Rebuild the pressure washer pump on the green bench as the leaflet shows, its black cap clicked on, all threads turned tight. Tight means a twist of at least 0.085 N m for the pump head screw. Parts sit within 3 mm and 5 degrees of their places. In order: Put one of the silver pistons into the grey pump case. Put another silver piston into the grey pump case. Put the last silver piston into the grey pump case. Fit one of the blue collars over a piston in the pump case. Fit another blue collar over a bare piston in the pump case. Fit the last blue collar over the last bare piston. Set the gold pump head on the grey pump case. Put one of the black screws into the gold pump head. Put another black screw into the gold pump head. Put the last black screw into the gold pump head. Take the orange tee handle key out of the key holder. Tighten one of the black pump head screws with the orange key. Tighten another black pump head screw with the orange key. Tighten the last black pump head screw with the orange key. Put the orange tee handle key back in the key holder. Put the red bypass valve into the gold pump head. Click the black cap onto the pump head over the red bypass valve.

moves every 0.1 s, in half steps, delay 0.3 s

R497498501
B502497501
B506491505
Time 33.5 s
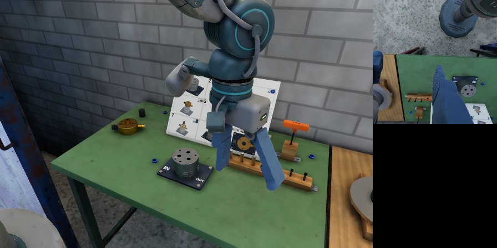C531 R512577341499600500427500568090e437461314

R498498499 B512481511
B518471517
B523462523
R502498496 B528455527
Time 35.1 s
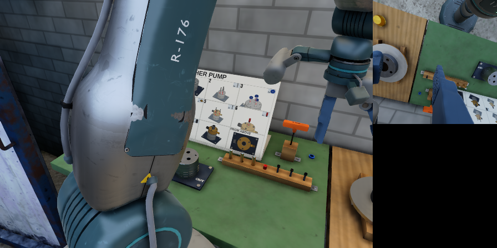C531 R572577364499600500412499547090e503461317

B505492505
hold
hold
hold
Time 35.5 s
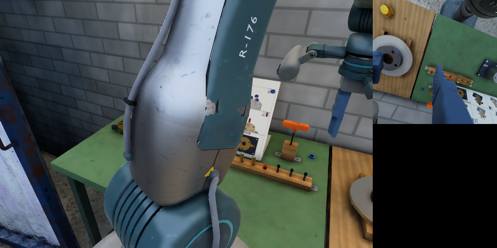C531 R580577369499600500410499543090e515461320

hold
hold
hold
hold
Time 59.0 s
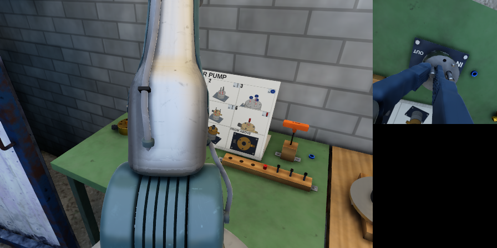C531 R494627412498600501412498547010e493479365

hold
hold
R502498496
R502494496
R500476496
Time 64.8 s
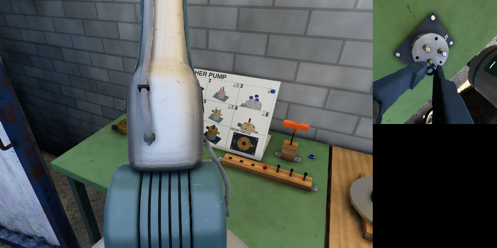C531 R485619414502595469503469405017e486485371

R514514486
R508516492
R502520496501500498500
R501524498
R501518498
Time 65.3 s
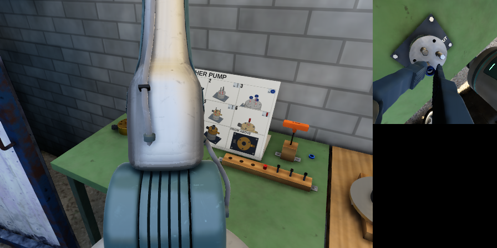C531 R487621412502595469504469405017e487485372

hold
hold
R502498496
hold
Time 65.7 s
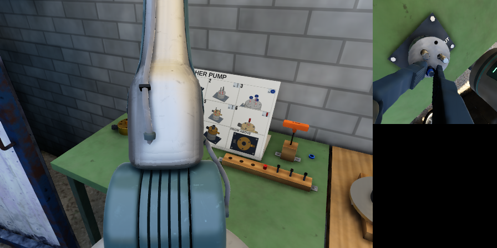C531 R487625412503595469504469405017e487488374

hold
hold
R501498498500500500510
R501498498500500500505
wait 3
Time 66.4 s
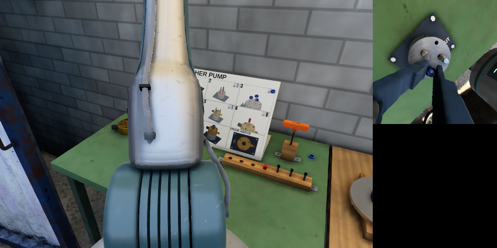C531 R487625412502595469504469405017e487488374

hold
R500486496
R500466496
R505436493500504500503
R511412494500512500500
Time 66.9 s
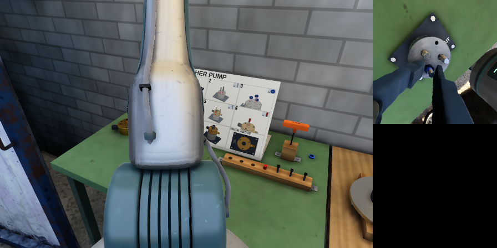C531 R487625412503595469504469405022e487488374

R532402492500522500500
R560410486500530500500
R586430482499536502500
R603454478499540502500
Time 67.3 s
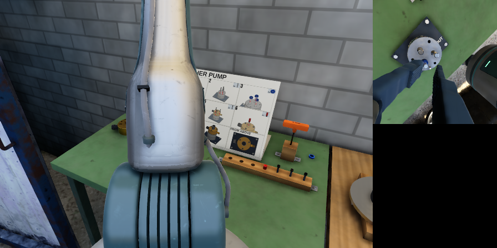C531 R488612412501595469499469405025e488482368

R611476477500542500500
R614492476501544498500
R614502476501548498500
R614508476500554500500
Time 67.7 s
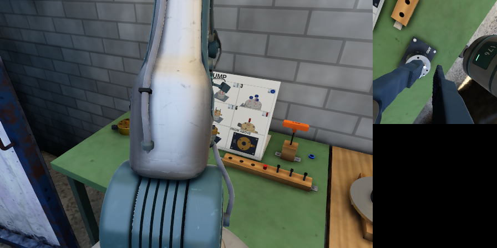C531 R506600409492595470475469408025e497474359

R613514478500558500500
R611518477501560498500
R611524479499562497500
R610524481501564498500
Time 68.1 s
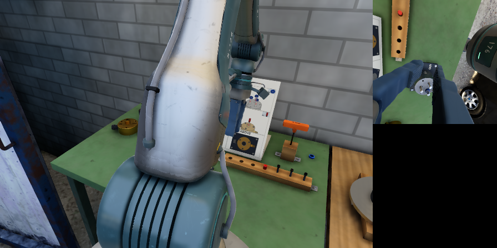C531 R528601404482595475445469423025e511475356

R611526484501566498500
R612526486501568498500
R610528490501568498500
R611528494501566498500
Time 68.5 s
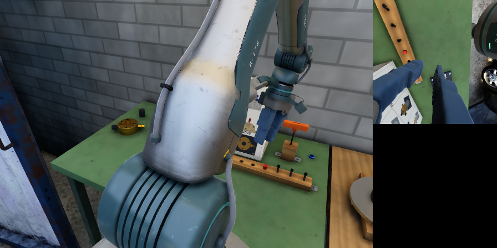C531 R551606401473595484417469454025e526479354

R610528501501564498500
R612530508501562498500
R610532518501558498500
R606532527501556498500
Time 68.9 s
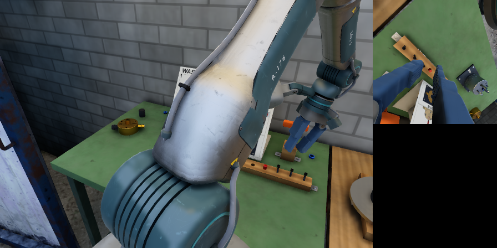C531 R574612399469595498405469497025e540486351

R596534545502552496500
R583534565502548496500
R566536586502544496500
R550540599501540498500
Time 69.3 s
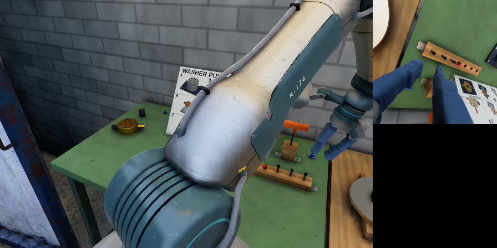C531 R596619403470595510412469535025e554497350

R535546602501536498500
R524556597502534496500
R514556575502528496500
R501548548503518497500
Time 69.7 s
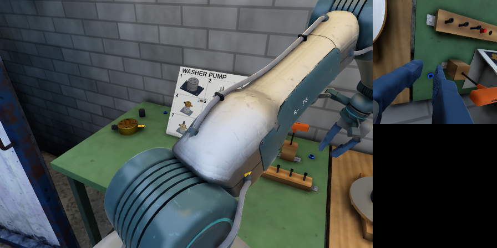C531 R610627420475595518426470560025e561513356

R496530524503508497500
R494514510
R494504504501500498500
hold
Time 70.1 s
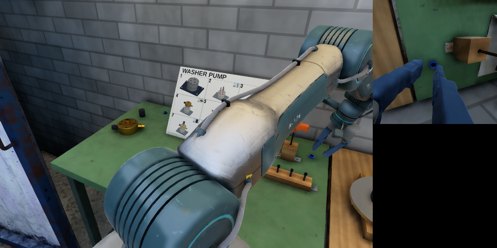C531 R613638432479595522438470572025e563529363

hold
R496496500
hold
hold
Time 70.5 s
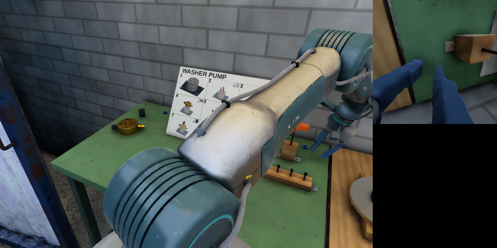C531 R613640433480595522438470572025e563530364

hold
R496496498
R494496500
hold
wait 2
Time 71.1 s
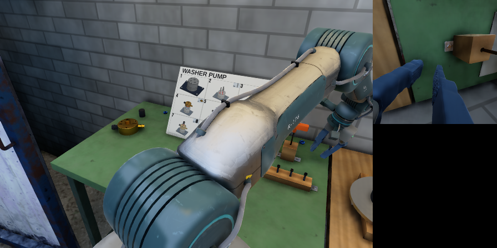C531 R612639434480595522438470572025e563530364

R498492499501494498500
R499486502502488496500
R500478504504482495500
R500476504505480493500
